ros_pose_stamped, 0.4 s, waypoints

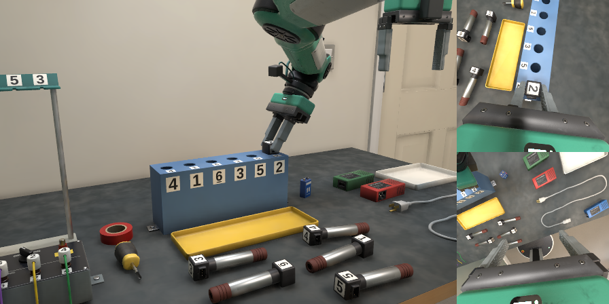R 577 -73 329, 0 0 -100, 0 -100 0, 110. L 758 135 148, -11 50 -86, 98 20 -1, 31. Camera -44 450 344, 94 -25 -24, -26 -97 -1
right_pose: {position: {x: 0.5771, y: -0.0732, z: 0.3286}, orientation: {x: 1.000, y: 0.000, z: -0.001, w: 0.000}}
right_gripper: {position: 0.1100}
left_pose: {position: {x: 0.7585, y: 0.1351, z: 0.1482}, orientation: {x: -0.609, y: -0.747, z: -0.166, w: 0.209}}
left_gripper: {position: 0.0314}

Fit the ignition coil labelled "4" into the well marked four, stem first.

right_pose: {position: {x: 0.5774, y: -0.0730, z: 0.3285}, orientation: {x: 1.000, y: 0.000, z: 0.000, w: 0.001}}
left_pose: {position: {x: 0.7529, y: 0.1280, z: 0.1927}, orientation: {x: -0.613, y: -0.749, z: -0.156, w: 0.196}}
left_gripper: {position: 0.0464}
